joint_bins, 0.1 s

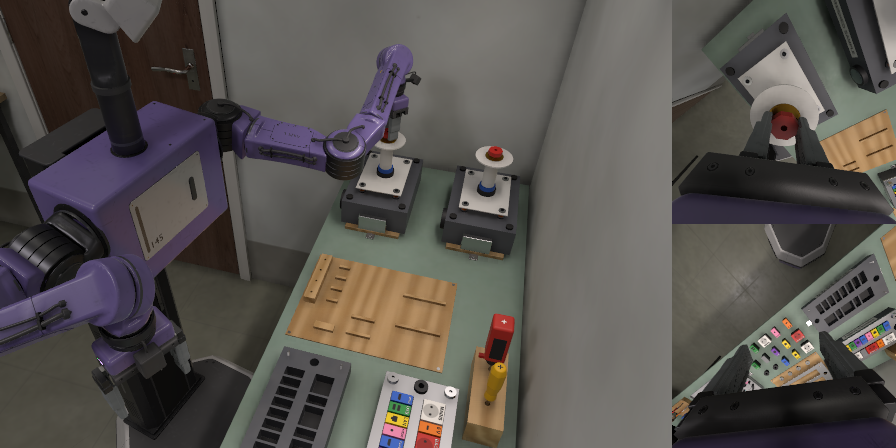R joints 159 79 48 123 64 134 -170, 369 -330 373, 0 0 -100, 29 96 0, 94. L joints 82 9 -103 92 146 -133 -173, 324 645 252, 0 0 -100, 84 -54 0, 34. Torso joints 781. Base. Camera 814 -606 1092, -35 66 -66, 88 47 1

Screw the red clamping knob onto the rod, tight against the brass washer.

128 128 128 128 128 128 128 255 128 128 128 128 128 128 127 129 128 128 128 128
